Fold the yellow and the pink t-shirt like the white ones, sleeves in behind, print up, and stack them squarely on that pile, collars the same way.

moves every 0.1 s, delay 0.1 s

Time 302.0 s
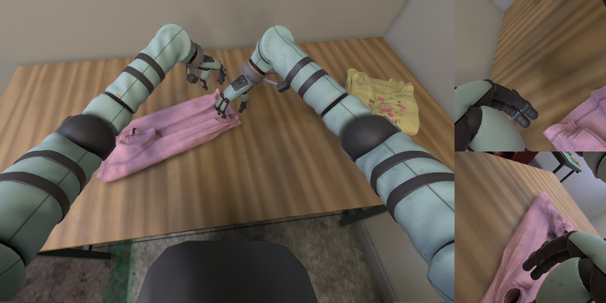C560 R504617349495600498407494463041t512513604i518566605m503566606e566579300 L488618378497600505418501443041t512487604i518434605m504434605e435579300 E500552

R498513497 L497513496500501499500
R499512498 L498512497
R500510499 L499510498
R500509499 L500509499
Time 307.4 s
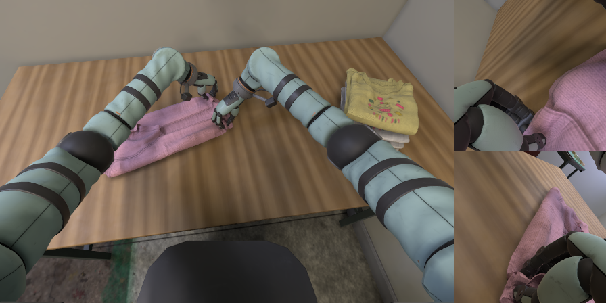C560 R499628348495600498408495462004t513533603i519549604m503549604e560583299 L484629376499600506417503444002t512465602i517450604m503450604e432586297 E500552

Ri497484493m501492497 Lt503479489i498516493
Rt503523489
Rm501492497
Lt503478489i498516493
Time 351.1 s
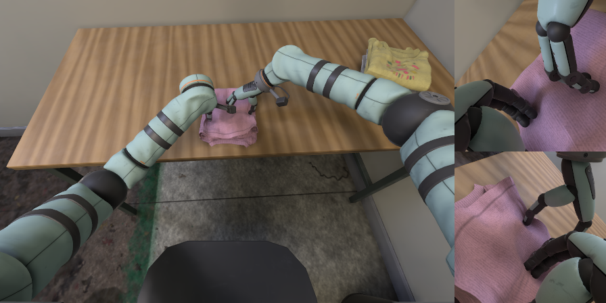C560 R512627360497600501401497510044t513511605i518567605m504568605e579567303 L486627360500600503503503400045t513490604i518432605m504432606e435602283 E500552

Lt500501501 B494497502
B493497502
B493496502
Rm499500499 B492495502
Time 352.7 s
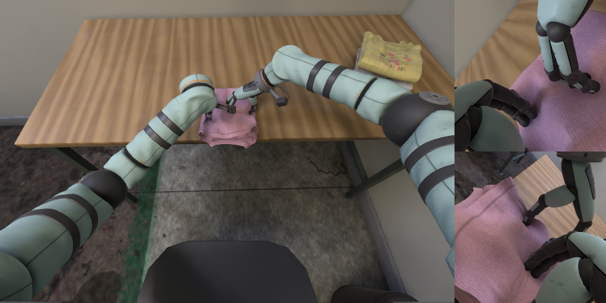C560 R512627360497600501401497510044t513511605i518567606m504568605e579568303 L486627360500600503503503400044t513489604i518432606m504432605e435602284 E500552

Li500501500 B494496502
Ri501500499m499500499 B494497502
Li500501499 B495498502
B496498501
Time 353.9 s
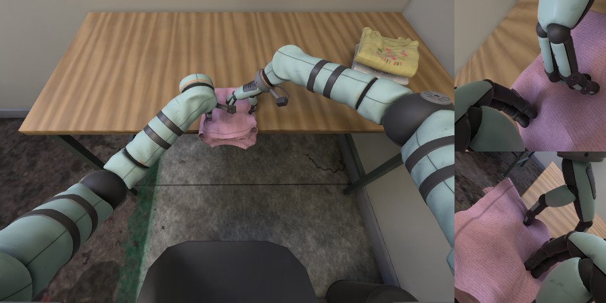C560 R512627359497600501401497510044t512511604i518568605m504568605e580567301 L486627359500600503503503400044t513489604i518432605m503432605e436602282 E500552

Lm500500499
Li501500500
R497501502499500500500 Lt501500500i501499500m501499500
Lt500500501
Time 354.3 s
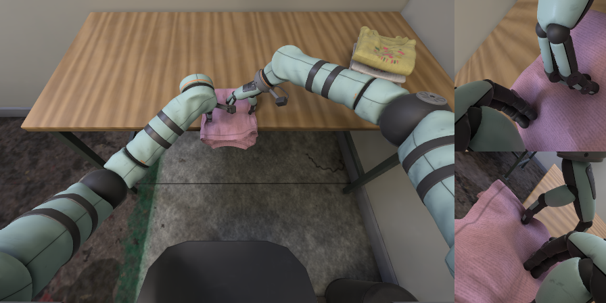C560 R512627360497600500401497510044t513510604i517568606m504567605e578568302 L486628360500600503503503400047t513494604i518434605m503434604e436602283 E500552

Rt499501500 Lt500495500i500502500m500500501
Ri501500499m499501500 Lt500491500i500505500m500502500
Lt500490499i500507500m500503500
Lm500503499
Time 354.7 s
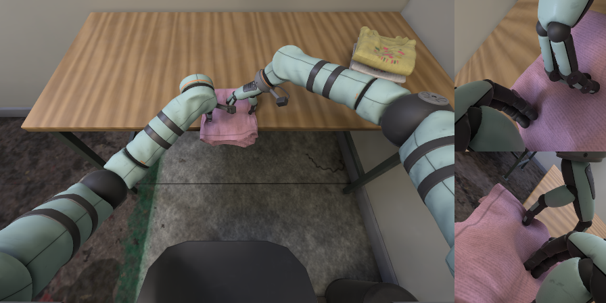C560 R512627360497600500401497510044t512511604i518568605m503568605e578568303 L486627360500600503503503400042t513489605i518436605m503434605e435602284 E500552

Lt500495500m500503500
L500499499t500497500i500503500m500503500
Lt500498500
hold
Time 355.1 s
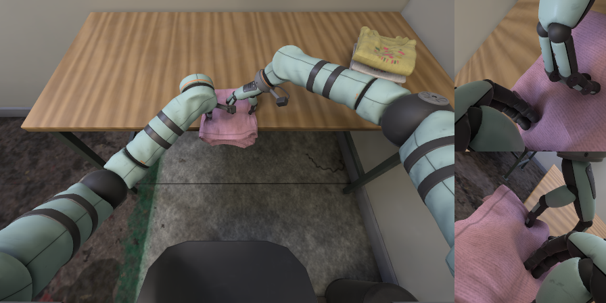C560 R512627360497600500401497510044t512511604i518568605m503568605e579568303 L486627360500600503503503400034t513485604i518439605m504438605e435602284 E500552

hold
Ri499500501 Lt500499500
hold
Rm501500499
hold
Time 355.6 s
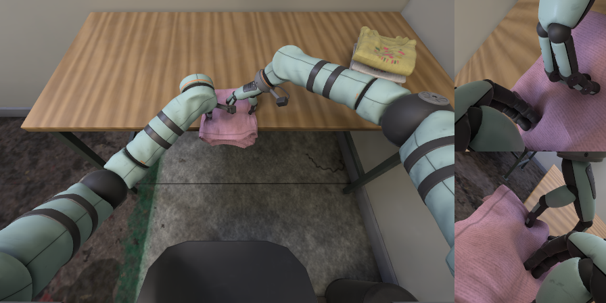C560 R512627360497600500401497510044t512511604i517568606m503568605e579568303 L486627360500600503503503400034t513486604i518440605m504438605e435602283 E500552

hold
Rm500500501 Lt500499500
Li500501500
hold
hold
hold
hold
Rt501500500i501500499
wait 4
Rm499500499
hold
Ri499500501
hold
Rm500500501
Rt500500501
hold
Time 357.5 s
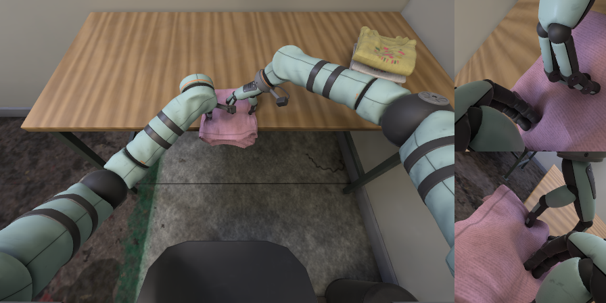C560 R512627360497600500401497510044t513511605i517568606m503568605e579568303 L486627360500600503503503400034t513486605i518440605m504438605e435602283 E500552

Rm501500500
hold
Rt500500499
hold
hold
Ri501500499
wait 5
Ri499500501
Rm499500500
hold
hold
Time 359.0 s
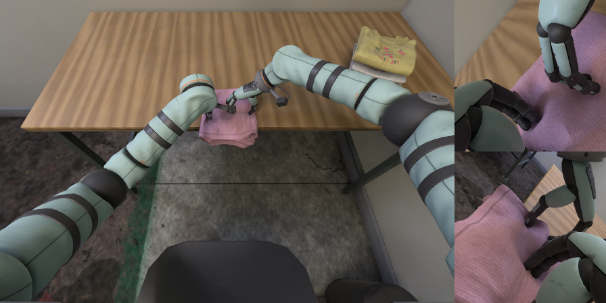C560 R512627360497600500401497510044t513511604i517568606m503568605e579568303 L486627360500600503503503400034t513486605i518440605m504438605e435602283 E500552

hold
hold
hold
Rm501500500
hold
Ri501500499
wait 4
Rt500500501i500500501
hold
hold
Ri499500500
hold
hold
Rt500500499m499501500
hold
R500498499 L499498499
R500495499500501500500 L499496499
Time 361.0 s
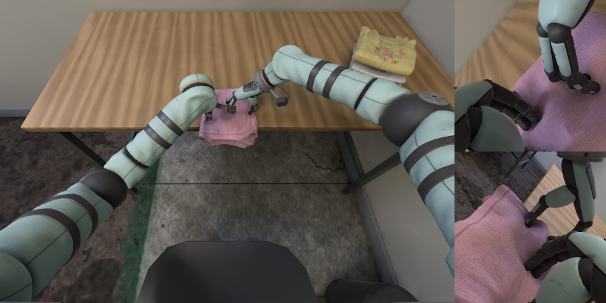C560 R512627360497600500401497510044t513511605i517568605m503568605e579568303 L486627360500600503503503400034t513486605i518440605m504438605e435602283 E500552

R499492499500503500500 L500493499
R500490499500504500500m501500500 L500490499501500500500
R500487499500504500500 L500487498502500499500m500501501
R500486499500505500500 L500486498
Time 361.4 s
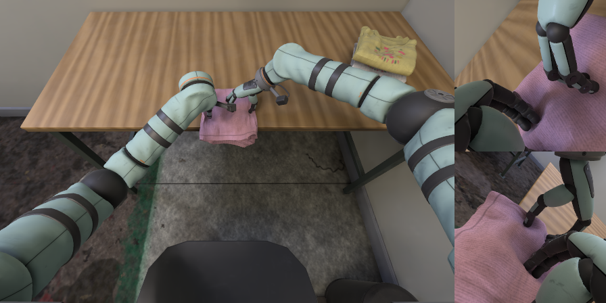C560 R512625359497600500401497514044t513511604i517568605m503568605e580566302 L486625360500600504503504400033t513485605i518440605m504439605e436602283 E500552

R500487498500506500500m500499500 L499486498501501500500m500501500
R500487498500506500500 L500487499502501500500i500496500m500497500
R500488498500506500500 L500489499503500499500t500504500i500492500m500493500
R500490498501507501500t500499500m500501500 L499490498503500499500t500501500i500496500m500496500
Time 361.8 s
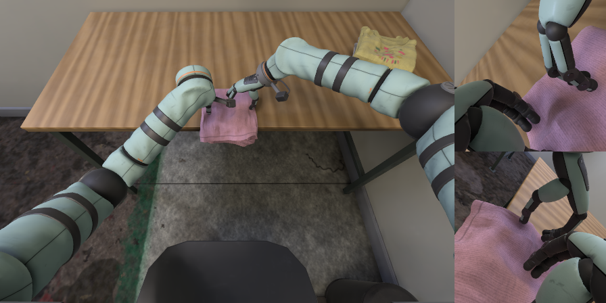C560 R512620359497600500402497521044t513511604i517568605m504568605e583562303 L486620360500600506502506400032t513485605i518440605m504440605e436601284 E500552

R501492496501508502500m500501500 L499491496504501499500t500504500i500495500m500496500
R503491495501509503500 L498491494505501499500t499500500i499500500m500501500
R503491493501510503500i500501500 L498491492506500499500t500503500i500497500m500497500
R503491492502510504500 L498491491507500499500t501500500i500501500m500500499
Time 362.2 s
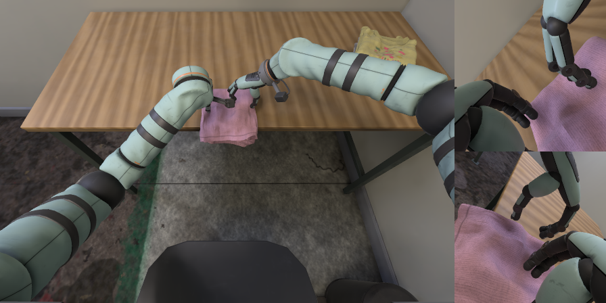C560 R512616359494600502406494534045t513511604i517568605m504568605e588559301 L486616359502599512502512401042t513488605i518433605m504434605e434602282 E500552

R504491491502511505500 L497492490508501499500t500503500i500498500m500497500
R505492490502512506500e516490493 L497492490509501499500t500501500i500499500m500499500
R505492489503512506500t500499500i500501500m500501500 L497493489509501498500t500502500i500498500m500498500
R505493488503512507500 L498493487509501498500t500501500i500499500m500499500
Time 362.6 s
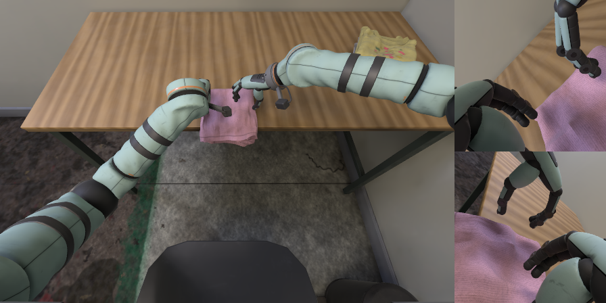C560 R514613356489599506413487547045t513510604i517568605m504568605e596554298 L485613356504597522501522403044t513489605i518433605m504432605e430605278 E500552

R505494486502512507500 L497493486509501498500i500498500m500499500e485504491
R504493486503512507500 L497493487509501498500i500499500
R504494487503513507500t500499500m500501500 L497494487509501498500t500501500i500499500m500499500
R504495487503513507500 L497495487509501498500
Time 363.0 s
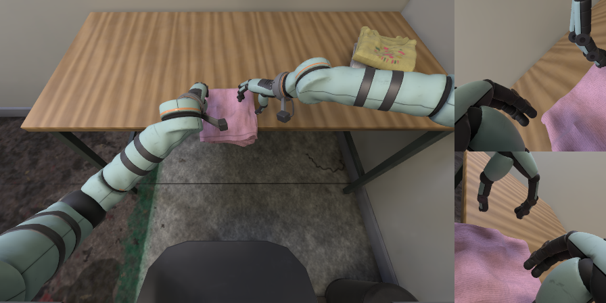C560 R516610351481597513425477562047t512510604i517569605m504569605e604556293 L484610351507593536501536407047t513490605i518431605m504431605e423608274 E500552

R504495486504512507500t500499500i500501500 L498496487509502498500t500501500i500499500m500499500
R504496487504512507500 L498497487508502498500
R503497487504512507500t500499500m500501500 L498497487507501498500t500501500m500499500
R502498487504511506500 L499497487506501498500
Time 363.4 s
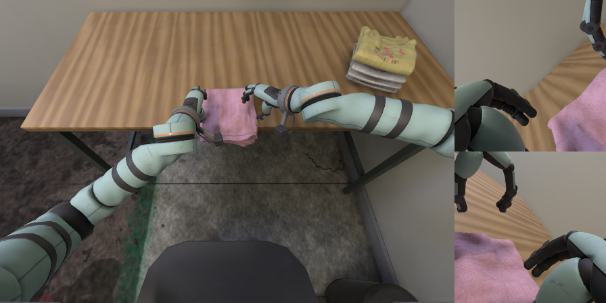C560 R518608345473593524443464574048t512509604i517570605m504570605e609568285 L483608345511586549500549413048t513491605i518430605m503430605e418610268 E500552

R501499488504511506500t500498500i500501500m500501500 L500499487505502497500t500502500i500499500m500499500
R500500487504511506500t500499500 L500500488504502497500t500501500
R499501486504511505500t500498500i500502500m500501500 L500500487504502497500t500502500i500498500m500499500
R499501485504511505500t501500500i500501500 L501501486504502497500t500501500i500499500e491501490
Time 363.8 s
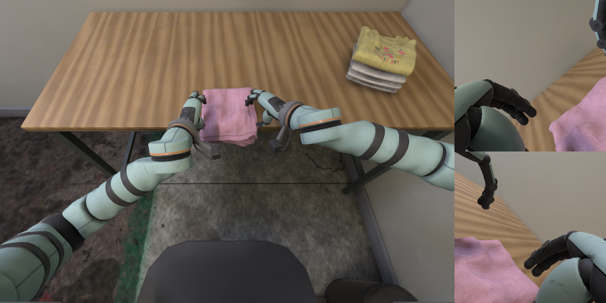C560 R518608340469589534460455580050t512508604i517570605m504571605e610581277 L483608340516582555500556417050t513492605i518429605m503429605e414611263 E500552

R499502484504511506500t500498500i500502500m500502500e492528482 L501501485503502497500t500502500i500499500m500498500e490500490
R498502484504511506500t500499500i501500500m500501500 L500502484503502497500t500501500m500499500
R498503484505511505500t500498500i500502500m500502500 L500502485503503496500t500502500i500498500m500498500
R498503485505511504500t500499500i500501500m500500501 L501503485503503496500t500501500i500499500m500499500
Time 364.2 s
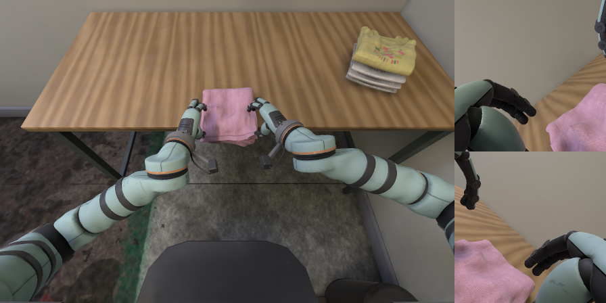C560 R518609334468584544478448582053t513507604i518572605m504572605e606593269 L484609334521578559500561420053t513494605i518428605m503428605e411612258 E500552

R497503486505510504500t500498500i500502500m500502500 L501504486503502497500t500502500i500498500m500498500
R497504486505508504500t500499500i500500499m499500500 L500504487503502498500t500501500i500499500m500499500
R498505487505507504500t500498500i500501500m500502500 L500504488503502498500t500501500i500498500m500499500
R499505489506505503500t501500500i500501500m501500500 L501504490504502498500t500501500i500499500
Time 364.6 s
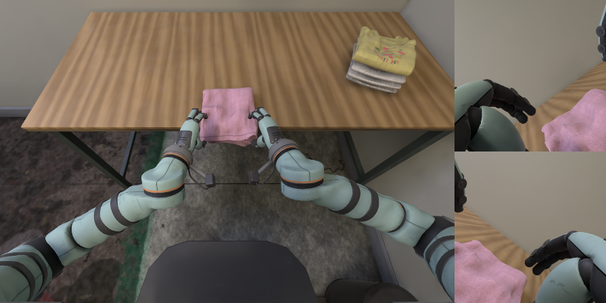C560 R517611329470578555494441580056t512505604i518573605m503574605e600605259 L484611329527574562500564423056t513495605i518426605m503426605e408613252 E500552

R499506491507503502500t500498500i500502500m500502500e498507487 L501506492505501499500t500502500i500499500m500498500
R499509492507502502500t500500501i500500501m500500499e500504489 L500508492505501499500t500501500m500499500
R499512492508501501500t500498500i500502500m500502500 L500512492506501499500t500502500i500498500m500498500e496500490
R499515492509500500500t500499500i500501500m500501500 L501515493507500500500t500501500i500499500m500499500e498501490
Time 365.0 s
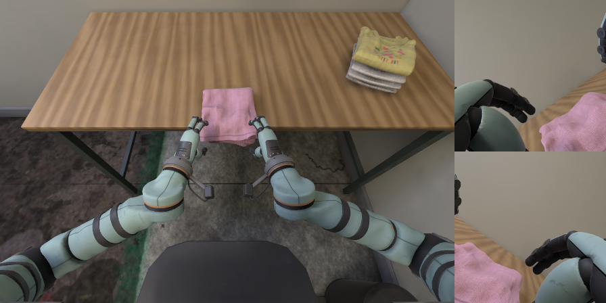C560 R517614325471571564501433574058t513504604i518575605m503575605e598609253 L485614325530569566500569428059t513496605i518425606m503425605e405613247 E500552

R500518493509499500500t500498500i500502500m500502501 L501518493507500500500t500502500i500498500m500498500
R500519494508499500500t500499500i500501500m500501500 L501519494508501499500i500499500
R500518494508499500500t500498500i500502500m500502500 L500518494508501499500t500502500i500498500m500498500
R499517495507499500500i500501500 L500516495506500500500
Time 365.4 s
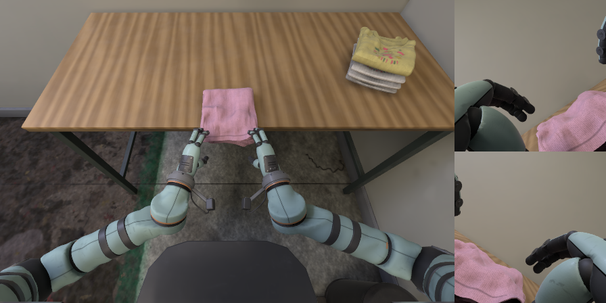C560 R517622323470562573501424565062t513502605i518577606m504576606e598611247 L485622323531561573500577436062t512498605i518423606m503423605e405614242 E500552

R499513496506499500500t500498500i500502500m500502500 L500513496505500500500t500502500i500498500
R500509496504499500500 L500508497504500500500m500499500
R500504498 L500504498
hold
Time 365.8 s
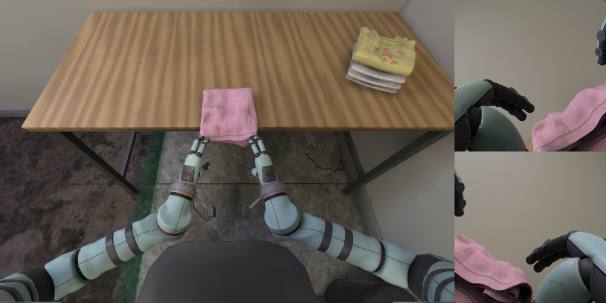C560 R516628321469555577500418558065t513500605i518578606m504578605e598612244 L485628322531555578500582442066t512500605i518422606m503422605e406615239 E500552

L500499499
hold
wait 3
R500499500 L499499500
hold
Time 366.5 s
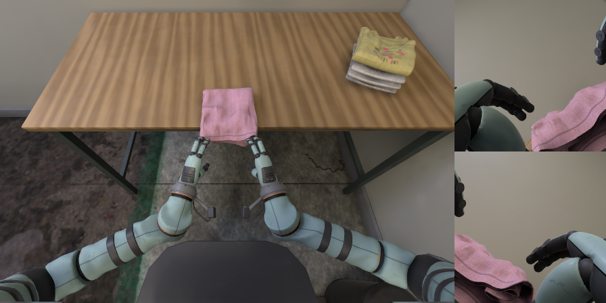C560 R516628321469555578500418558066t512500605i518579606m504578605e597612244 L485628321531555578500582442066t512500605i518421606m503422605e407615238 E500552

hold
Rt500499500i500501500m500501500 Lt500501500i500499500m500499500
R500499500502500500500t500498500m500502500 L500500500501500500500i500498500m500498500
R501501501503500500500t500497500i500503500m500503500 L499501501503500500500t500503500i500497500m500497500
R502502503504500500500 L499503502505500500500
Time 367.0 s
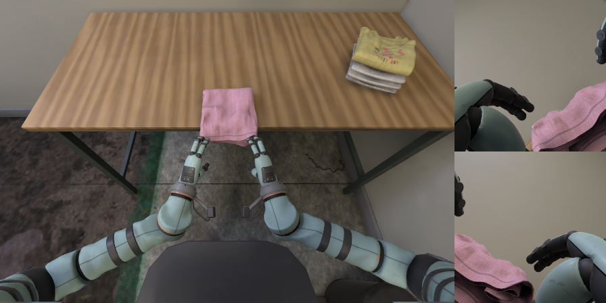C560 R516628322469555578500418557067t512500605i518579606m504579605e597612244 L485629322531555578500582443067t512501605i518421606m503421605e407615239 E500552

R502504504506500500500t500497500i500503500m500503500 L499504504506500500500t500503500i500498500m500497500
R503505505507501500500 L498505506507500500500i500498500
R503506506508501500500t500497500i500503500m500503500 L498506506508500500500t500503500i500497500m500497500
R503507507509500500500m500503500 L498507507509500500500m500497500
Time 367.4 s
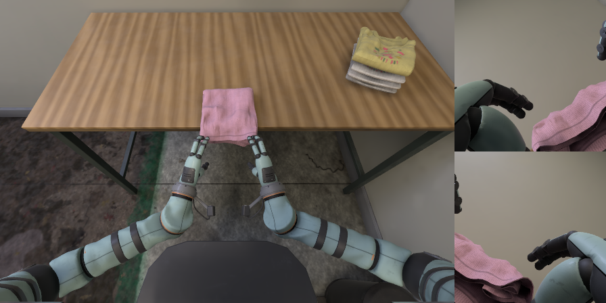C560 R517630324469547583500413550075t512496605i518583606m503583605e596613245 L484631324531547583500587450075t512504605i518417606m503417605e407616240 E500552

R503507508509500500500t500498500i500502500m500503500 L498507508509500500500t501502499i500498499m500497500
R503506509508500500500t500498500i500501500m500503500 L498506508508500500500t501502499m500497500
R502505508508500500500t500497499i500502499m500503500 L498505508507500500500t500503499i500497499m500497500
R502503508507500500500 L498503509506500500500
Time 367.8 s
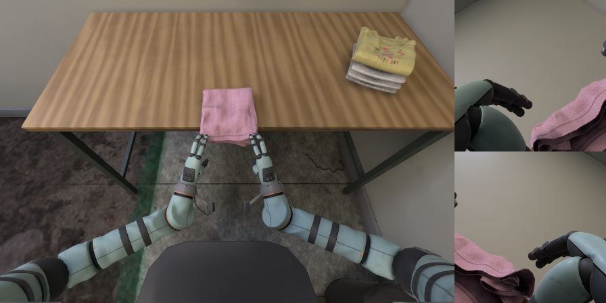C560 R519634328469536588500407538081t512493604i518586605m503586606e593614248 L483634328531536588500593462080t513507604i518415605m503414605e410616244 E500552

R502502509505500500500 L498502509505500500500t500502500
R501501509503500500500 L499501509504500500500
R500500510503500500500 L500499510504500500500
R501500512503500500500i500501500m500501500 L500499512503500500500m500499500
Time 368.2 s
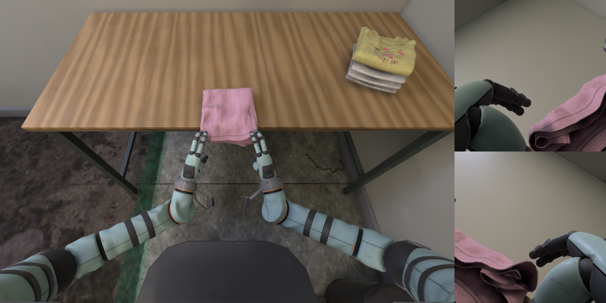C560 R519635332469528591500405530081t512490603i518588604m503588606e590614251 L483635332531529591500595470081t513510603i518412604m503412605e413616248 E500552

R501500514503500500500t501500500 L499499514502500500500
R500499515502500500500 L499500514502500500500
R499499514502500500500 L500500514502500500500i500499500
R500500514t500499500 L501499514502500500500t500501500
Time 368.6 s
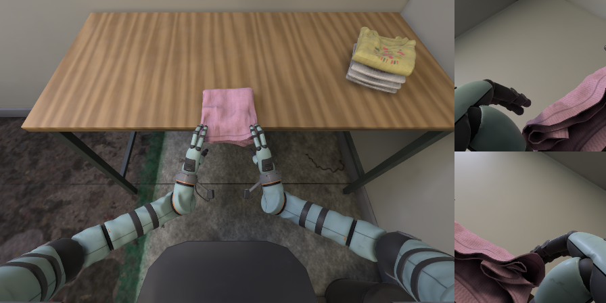C560 R519635338469524592500403526081t513490603i518589604m503589606e587614255 L482636338531525592500597474081t513510604i518412604m503411605e415616252 E500552

R500499513502500500500 L500498514502500500500
R500499511 L500499512
R500499510501500500500m500501500 L500499509501499500500m500499500
R500498507 L500499506
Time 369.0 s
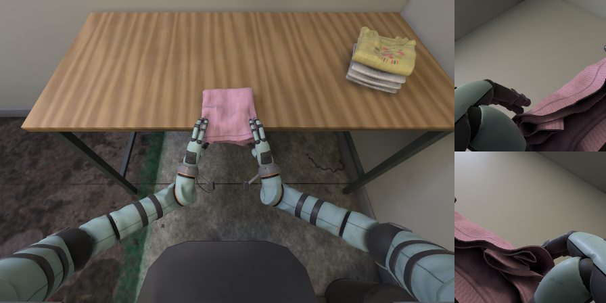C560 R519636344469522592500403523081t513489603i518589604m503589606e584614259 L483636345531522592500597477081t513511603i518411604m503411605e418615257 E500552

R500498504 L500498504501500500500
hold
hold
hold
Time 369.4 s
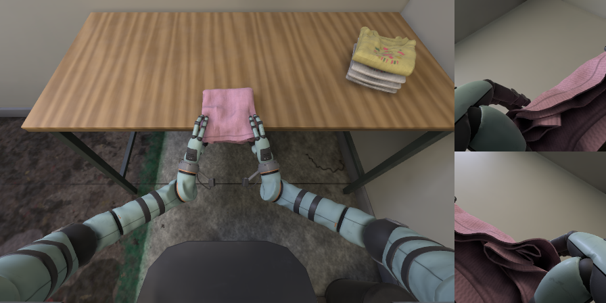C560 R519636347469521593500403523081t513489603i518589604m503590606e583613261 L483636347531521593500598478081t513511603i518411604m503410605e420615259 E500552

hold
R500498499t500502501i500499501m500499500 L500498499t500498501i499502501m500502500
R500497498t500507502i499496501m500497500 L500497499t500496501m500503500
R500496497501500499500t500501501i500498501m500499500 L500495498t500494502m500501501
R499495497t500508502i500496501m500497500 L500494497t500485503i500506502m500503501
R499494497t500502500i500502499m500499500 L500494496t500476503i500513503m500507501
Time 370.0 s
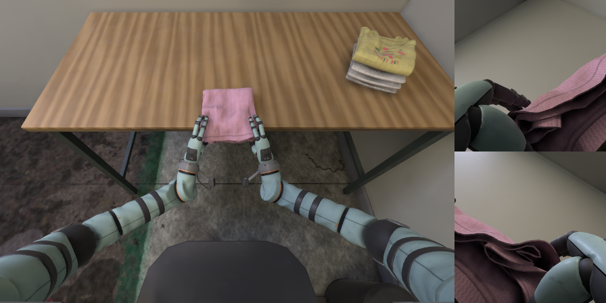C560 R519635346469521593500403522080t513493604i518584606m503588606e584613260 L483635346531521593500597478081t513507604i517413605m503412605e419615258 E500552

R500494496t500503500i500500499m500496500 L500494496500500501500t501476501i500514503m500508500
R500494496i500501499m500496500 L500495496499500501500t500507498i500500499m500501499
R500494496499500500500t500502500i500501499m500496500 L500495496t500516498i500493498
R499494496t500502500i500503499m500496500 L500494496499500500500t500503499i500501499m500503499
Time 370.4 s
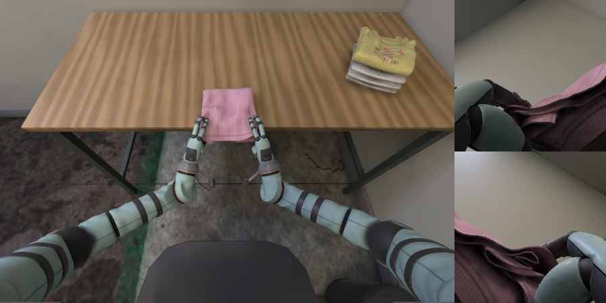C560 R519633345469521593499402522073t513497605i518580607m503584606e585613260 L483633345531522593499597477052t513487607i517425608m503419606e418615257 E500552

R499494495499500500500t500503500m500496500 L501494495499500500500t500504498i500499499
R499494495498500500500t500501500i500507498m500500499 L501494495498500500500i500501499m500504500
R499494495498500500500t500509501i500501500m500498500 L501494495498500500500t500503499i500499499m500502500
R499494495498500500500t500503500i500503499m500496500 L501494495498500500500t500490500i500508500m500506500
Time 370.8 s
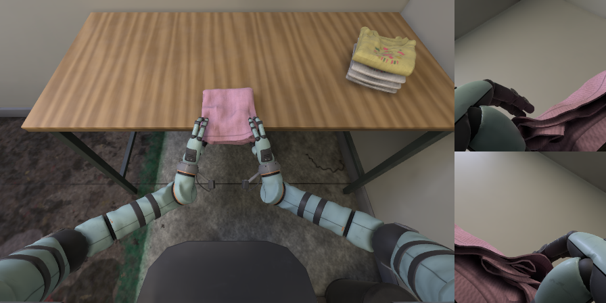C560 R519631343469524592500403525068t513499605i517580607m503580605e587613258 L483631343530524592499597475063t513497605i517421606m503421605e416615256 E500552

R499495495498500500500t500502499i500496498m500495500 L501494495t500497500i500503500m500504500
R499495496t500501499i500495498m500496500e504499501 L501495496499500500500t500497500i500502500m500502500
R499495497499500500500t500503499i500495498m500496500e503498502 L501496497498500500500t500493500i500505500m500503500
R499496498t500504500i500504500 L501496497t500501500i501500500m500501500
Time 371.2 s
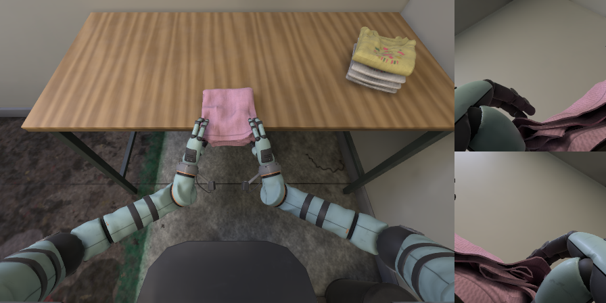C560 R518630342469526591500404527060t513503604i517576606m504576605e589612258 L483630342530527591499596472056t513494605i517426606m503426605e414615254 E500552

R500497498499500500500t500513500i500498501m500494500 Lt500496500i500503500m500503500
Rt499500500i500496500m500499500 Lt500504499i500499499m500500501
Rt500497500
Rt500495500 Li500499500m500499500
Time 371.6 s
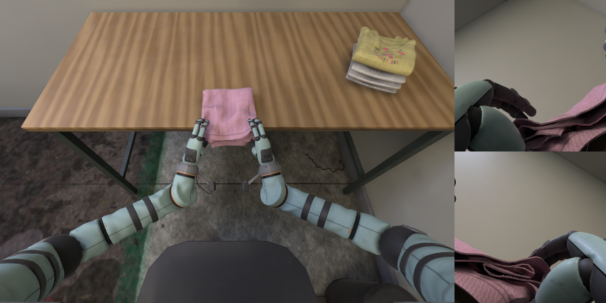C560 R518629341469528591499404529050t513511604i517576606m504571605e590612257 L484629341530528591499596471050t513491605i518428606m503428605e414615253 E500552

hold
hold
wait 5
R500498499499500500500t500501500 L500497499499500499500t500498500
R500497499498500500500t500506500i500497500m500498500 L500496499498500499500t500493500i500504500m500502500
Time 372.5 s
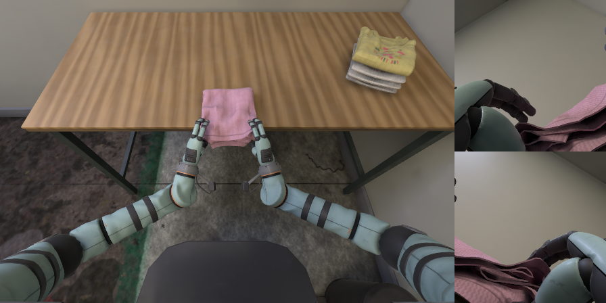C560 R518629341469528591500404529053t513506604i517572605m504573605e590612257 L484629341530528591500596471055t513494604i518427605m503427605e414615253 E500552

R499496499497500500500t500502500i500498500 L501496500497500500500t500497500i500502500
R499495499496500500500t500504500i500498500 L501496500496500500500t500496500i500502500
R499495500497500501500t501513499i500492500m500495500 L501495499496500499500t500488499i500507499m500505499
R499496500498500501500t500502500i500496500 L501496499t500498500i500504500m500505500
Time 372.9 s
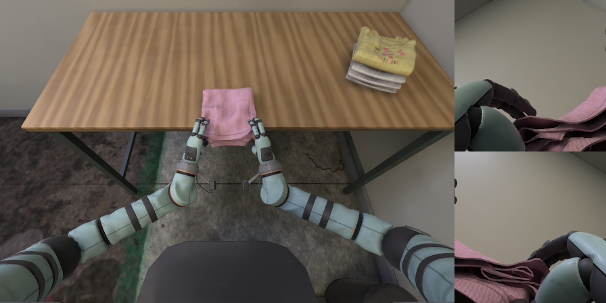C560 R518628341469532589500406534047t513511605i517570605m504571605e591612257 L484628341531533589500594466047t513489604i518430605m503429605e413615253 E500552

Rt500508499i500494499 L500497500499500500500t500493500i500505500m500503500
Rt499496500i501501500 Lt500504501i500499501
L500499499i500499500
Rt500497500i500501500m500498500 Lt500502500i500501500m500502500
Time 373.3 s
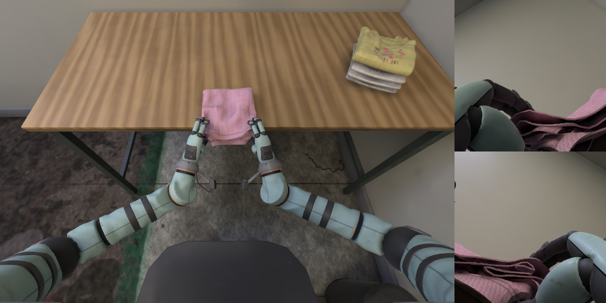C560 R518628341469533589500406535038t513516604i518565605m504567605e591612257 L484627342531534589501593464039t513485604i518434606m503433605e413615253 E500552

Ri500499500
Rt500503500i500498500m500499500 Li500501500m500502500
Rt500508499i500495499m500498499 L501498500
Rt501509499i500494499 Lt500498500i500502500m500502500
R499499500t501513498i500491499m500495499 L500499500t500497500m500501500
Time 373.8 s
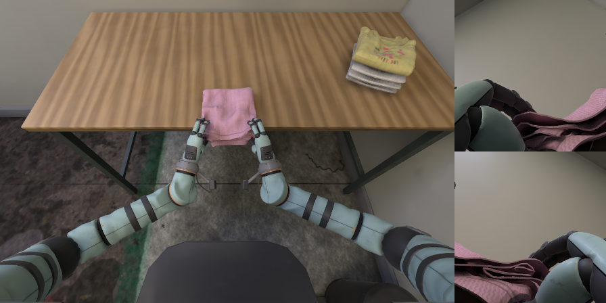C560 R518628341469533589500406535035t513516604i518563605m504565605e591612257 L484627342531534589501593464038t513486604i518435605m503435605e413615253 E500552

R499499501t501513498i500492499m500495500 L500500500t500491499i500506499m500502500
Rt501511498i500493499m500494500 Lt500497500i500503500m500503500
R499499500t500505499 L501499500t500494499i500505499
Rt500501500m500497500 Lt500500501i500501500
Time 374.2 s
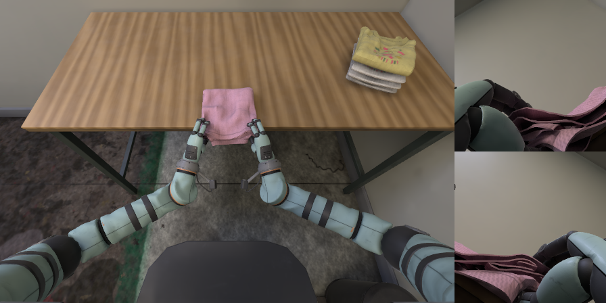C560 R518628342469533589500406535013t514530602i518554604m504559604e590612257 L484628342531534589501593464029t513480604i517440605m503437605e413615253 E500552

Rt499497501i500501501m500499500 Lt500499500i500501500
R500499500t499493502i500504502m500501501 L500499500t500492498i500506499m500504499
Rt499490502i500505501m500502501 Lt501483495i500511497m500506498
Lt501487497i500509498m500505499
